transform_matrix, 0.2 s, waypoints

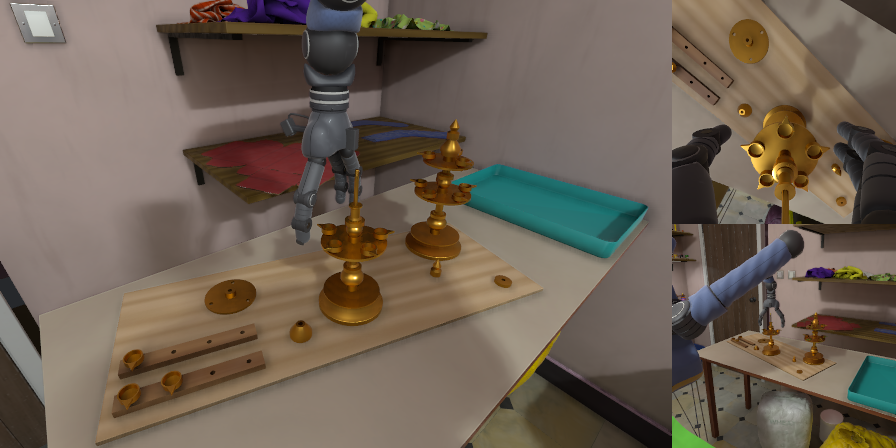R 733 -147 204, 1 1 -100, 48 -88 0, 139, tips 0 -81 177, 15 80 179, -15 80 179. Camera 282 136 478, 73 -48 -49, -55 -84 2
matrix: 0.877 0.481 0.006 0.733 0.481 -0.877 0.006 -0.147 0.008 -0.003 -1.000 0.204; gripper: 0.139; thumb: 0.000 -0.081 0.177; index: 0.015 0.080 0.179; middle: -0.015 0.080 0.179

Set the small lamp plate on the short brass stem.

matrix: 0.877 0.481 0.005 0.738 0.481 -0.877 0.005 -0.141 0.007 -0.002 -1.000 0.209; gripper: 0.125; thumb: 0.000 -0.074 0.176; index: 0.015 0.070 0.178; middle: -0.015 0.070 0.178
